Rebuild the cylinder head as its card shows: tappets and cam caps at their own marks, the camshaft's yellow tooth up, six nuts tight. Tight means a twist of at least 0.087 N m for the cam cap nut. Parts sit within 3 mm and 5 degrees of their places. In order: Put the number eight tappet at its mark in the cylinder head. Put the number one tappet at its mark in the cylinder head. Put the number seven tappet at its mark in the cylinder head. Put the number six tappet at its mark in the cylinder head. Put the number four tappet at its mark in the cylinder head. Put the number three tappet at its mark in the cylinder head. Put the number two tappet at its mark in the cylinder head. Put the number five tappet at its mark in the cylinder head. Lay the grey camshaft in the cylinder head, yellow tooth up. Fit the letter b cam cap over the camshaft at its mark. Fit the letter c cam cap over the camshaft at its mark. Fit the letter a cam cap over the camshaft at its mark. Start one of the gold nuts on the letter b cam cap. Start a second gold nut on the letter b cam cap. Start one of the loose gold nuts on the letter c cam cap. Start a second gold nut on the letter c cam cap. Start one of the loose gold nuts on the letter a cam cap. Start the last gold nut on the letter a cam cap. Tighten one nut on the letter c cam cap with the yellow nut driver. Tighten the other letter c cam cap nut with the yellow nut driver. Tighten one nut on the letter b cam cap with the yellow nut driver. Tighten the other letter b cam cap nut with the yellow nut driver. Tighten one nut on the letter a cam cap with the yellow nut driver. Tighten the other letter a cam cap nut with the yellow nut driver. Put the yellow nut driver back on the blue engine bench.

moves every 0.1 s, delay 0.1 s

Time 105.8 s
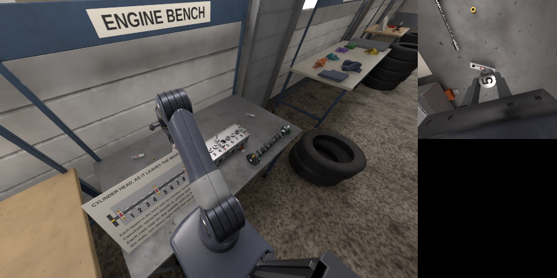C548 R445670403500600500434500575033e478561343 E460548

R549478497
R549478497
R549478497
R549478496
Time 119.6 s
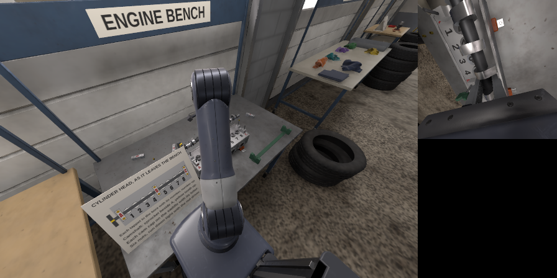C548 R502651395517598486436522574021e503545334 E460548

R508495490
R507495490
R508495490
R508497490
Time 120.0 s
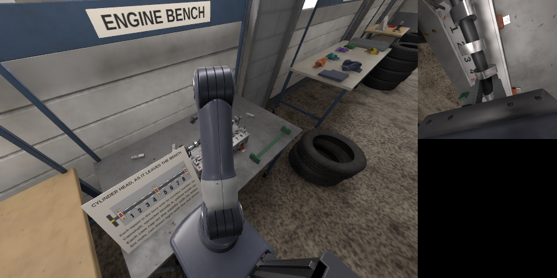C548 R505651391517598486436521574021e505543332 E460548

R508498491
R507500492
R505501493
R503503493
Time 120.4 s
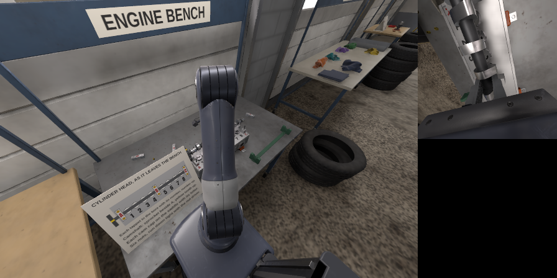C548 R508653388517598486436522574021e506542331 E460548

R501504495
R499505496
R498504495
R497503494
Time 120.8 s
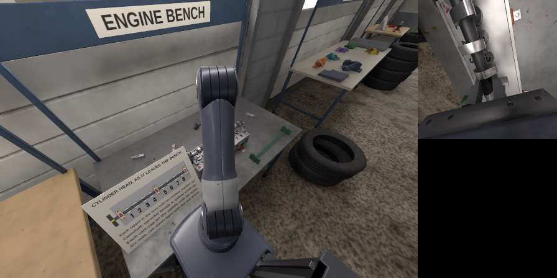C548 R509658386517598486437522574021e506543332 E460548

R497504495
R497504495
R499502497
R500500499
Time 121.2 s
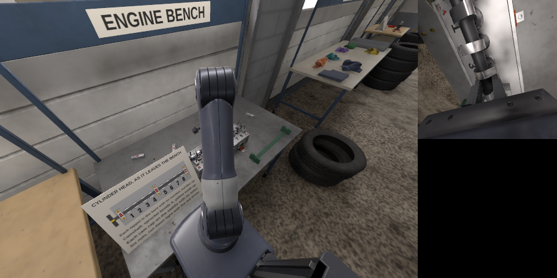C548 R508662384517598486436522574021e505544334 E460548

R500499500
R500498499
R500498499
R500498499
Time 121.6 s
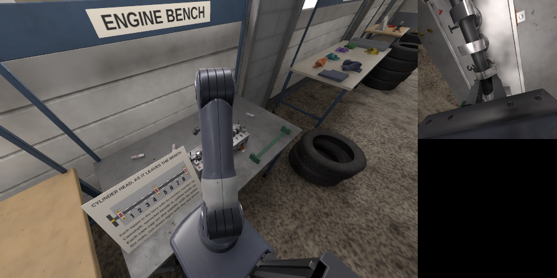C548 R508665384517598486436522574021e505545335 E460548

R500497499
R500497499
hold
hold
R500494499
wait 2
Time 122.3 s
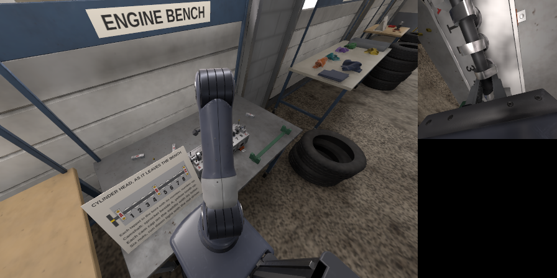C548 R508665384517598486436522574021e505546335 E460548

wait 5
R500499499500500500540
R500499499500500500540
R500499499500500500540
R500500498500500500540
R501501498500500500540
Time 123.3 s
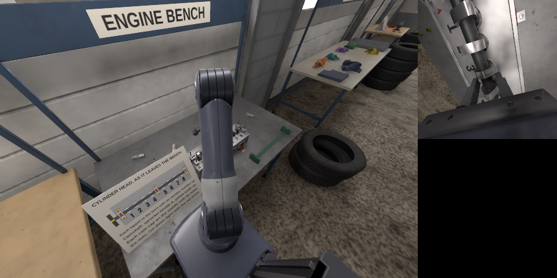C548 R508665385517598486436521574045e505546336 E460548

R501500499500500500538
hold
hold
hold
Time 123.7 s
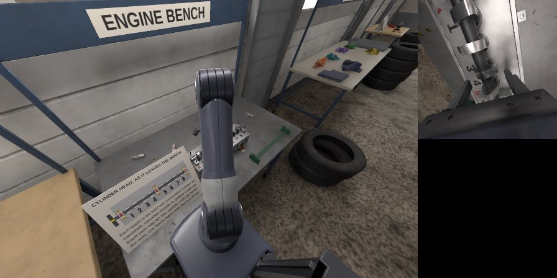C548 R508665384517598486436521574081e505546336 E460548

hold
R500496499
R499484499
R495471499500499500500
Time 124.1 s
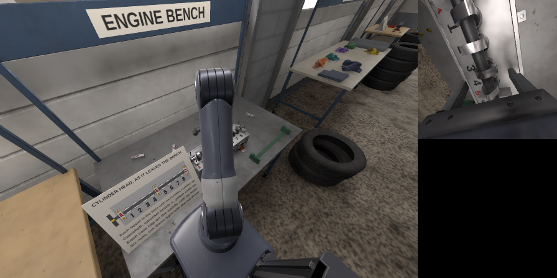C548 R508664384517598486436522574088e505544334 E460548

R482466499500495501500
R468469499501491501500
R455483500501488502500
R449499500501486503500
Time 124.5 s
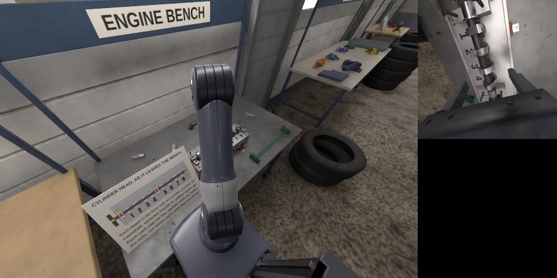C548 R498651384517598489429520568088e501540327 E460548

R447508500501485503500
R447510499501485503500
R446510499501486503500
R447510499501486503500
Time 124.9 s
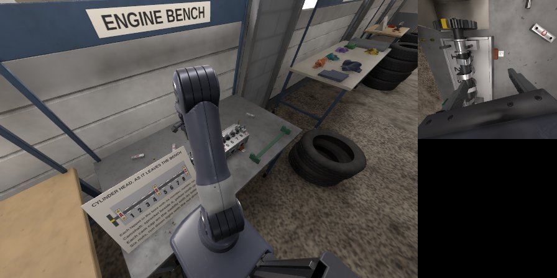C548 R478654384516599493417517553088e493542328 E460548

R448510499501486503500
R448510499501486503500
R448510500501486503500
R447510500501485504500
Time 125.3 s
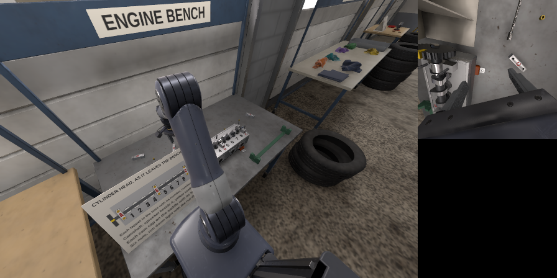C548 R455658383513599497407513534088e482547329 E460548

R448510499500485504500
R448509499500486503500
R447510499500486503500
R446510499500485504500
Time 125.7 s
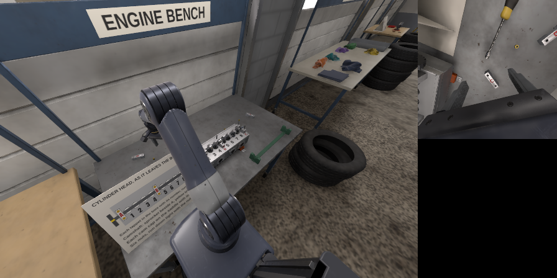C548 R428663383509600500401509511088e467557331 E460548

R448509499500486504500
R448509498500486503500
R447510498500485503500
R447512499499485504500
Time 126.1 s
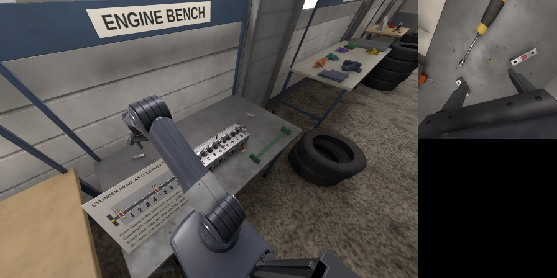C548 R405668382505600501401505489088e455568332 E460548

R451516499499487503500
R457522499499489503500
R473527499500493502500
R489527500500497501500
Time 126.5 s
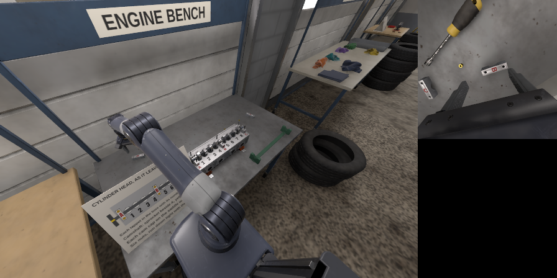C548 R387674382501600500404501472088e447582333 E460548

R498517500500499501500
R500506500
hold
hold
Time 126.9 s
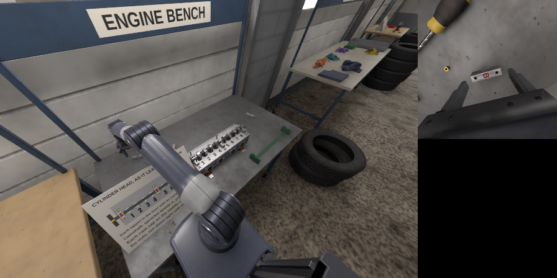C548 R384683382500600500405500469088e444589334 E460548

hold
hold
R502499500
R502499501
R502499501
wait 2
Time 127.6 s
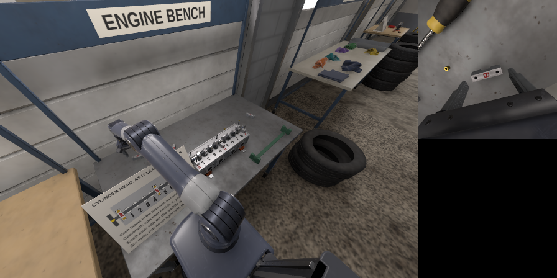C548 R384683382500600500405500469088e445589334 E460548

R501501500
R502510500
R503520501
R503522501
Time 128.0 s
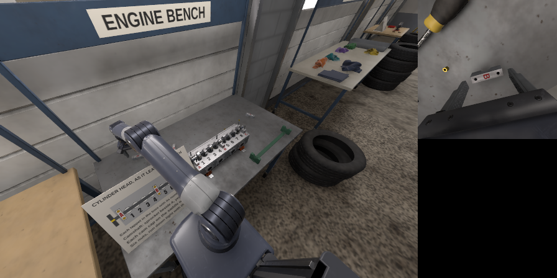C548 R384686382500600500405500469088e444590335 E460548

R502518500
R501510500
R501504500
hold
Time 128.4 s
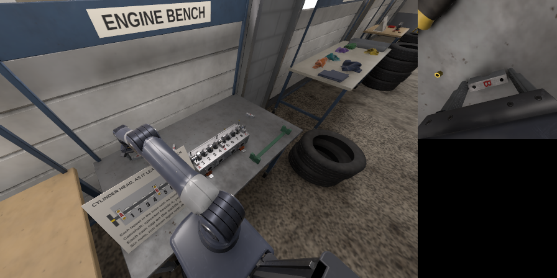C548 R384693382500600500405500469088e443595336 E460548

hold
hold
R501499499500501500460
R501499499500501500460
R501499500500500500460
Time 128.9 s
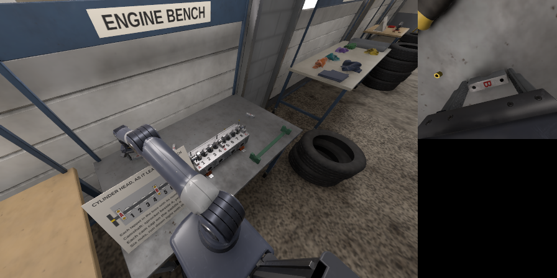C548 R385693382500600500405500470082e443595336 E460548

R501499500500500500460
R501499500500500500490
R501499500500500501490
R503491500500500501490
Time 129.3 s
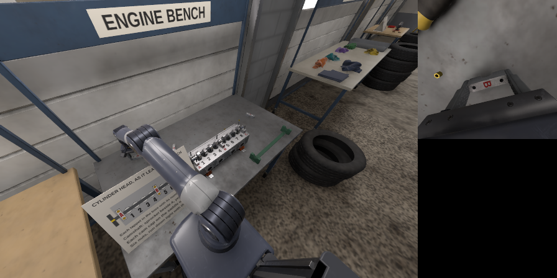C548 R384693382500600500405500470075e443595336 E460548

R507477500500501500500
R518469501500504500500
R534471502500509500500
R546476503500511500500
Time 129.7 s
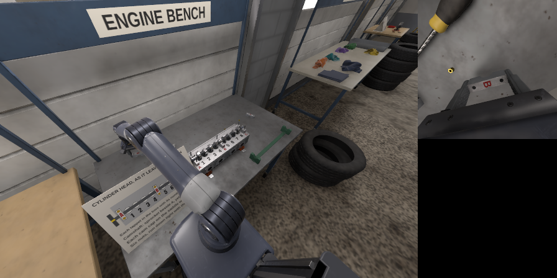C548 R390684383500600500403500474075e446587335 E460548

R551480503500512500500
R552482504500513499500
R551483503500513499500
R551482503500512500500
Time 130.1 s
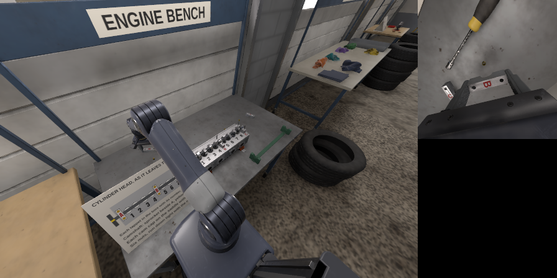C548 R414675385500600500400500495075e461566335 E460548

R551482503500512500500
R552482504500513499500
R552483504500513499500
R550483503499512500500
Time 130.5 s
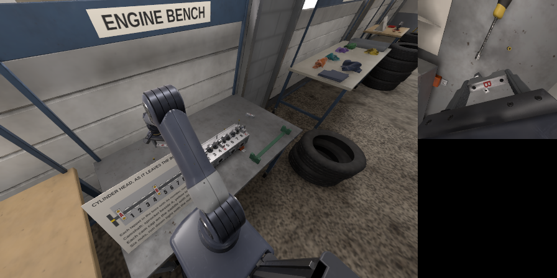C548 R435668387500600501401500514075e474554334 E460548

R551483503500512500500
R552482504500513500500
R551483503500513499500
R550483503500513499500
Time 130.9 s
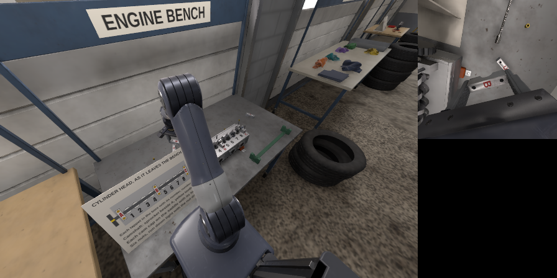C548 R457660389500600500405499532075e486546331 E460548

R550483503500512500500
R551483503500512500500
R552482503500513499500
R550483503500513499500
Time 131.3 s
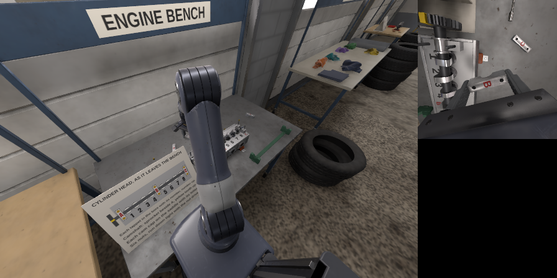C548 R476654390499600501412499547075e495542328 E460548

R551483503499513500500
R550483503499512500500
R551482504500512500500
R550487504500512499500
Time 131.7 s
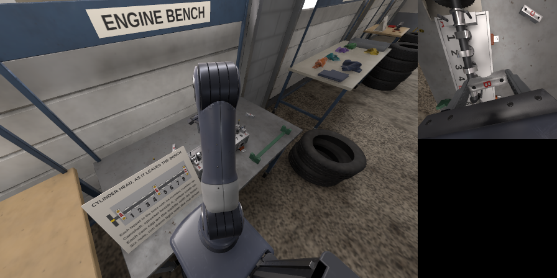C548 R500646392499600500424499565075e508538324 E460548

R550494504500513499500
R539505503500510499500
R522516501500505500500
R507518500
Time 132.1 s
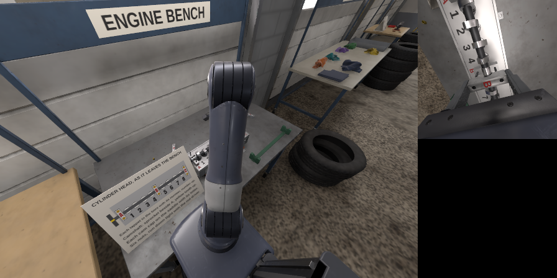C548 R517648394499600500434500575075e514539326 E460548

R501511500
R500503500501501499500
hold
R499499499500500500500
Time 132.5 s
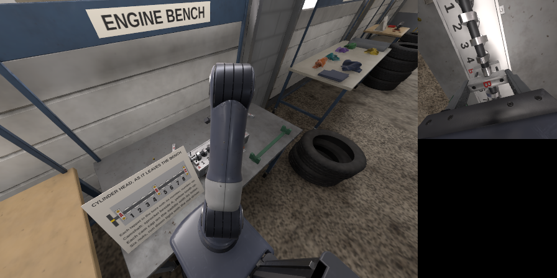C548 R517651394500600500435500576075e514540327 E460548

hold
R500499499
hold
R500501498500501500500
R499502498
R499502498
